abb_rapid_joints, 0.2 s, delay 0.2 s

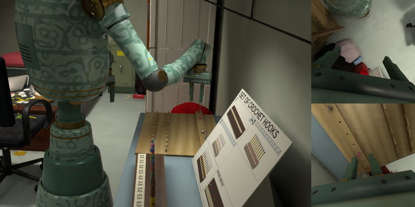R joints 22 26 -12 97 85 -141 36, 432 -317 123, 0 0 -100, -55 83 1, 30. L joints -7 3 -8 110 45 -125 53, 300 211 20, 0 0 -100, 0 100 0, 110. Torso joints 438. Base. Camera -597 -1326 566, 59 74 -31, 78 -62 2
T_ROB_R: MoveAbsJ [21.9,26.2,-11.9,97.1,85.5,-141.2,36.1], vmax, fine, tool0;
T_ROB_R: g_MoveTo 29.6;
T_ROB_L: MoveAbsJ [-6.7,3.4,-8.5,110.3,45.5,-124.6,52.9], vmax, fine, tool0;
T_ROB_L: g_MoveTo 110.0;
Set_torso [437.7];
Set_base [0.0,0.0,0.0];

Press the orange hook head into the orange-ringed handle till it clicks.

T_ROB_R: MoveAbsJ [34.6,16.5,-19.8,71.6,65.1,-119.9,19.9], vmax, fine, tool0;
T_ROB_L: MoveAbsJ [-6.8,3.4,-8.5,110.4,45.5,-124.6,52.9], vmax, fine, tool0;
Set_base [0.0,0.1,0.0];
